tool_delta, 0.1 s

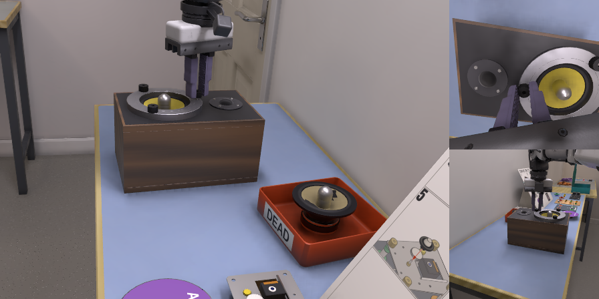R -26 275 796, 1 100 1, -78 1 -63, 16. Base. Camera 433, 4 44 90, 100 -8 0

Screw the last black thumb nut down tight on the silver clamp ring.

R500500504500500500493
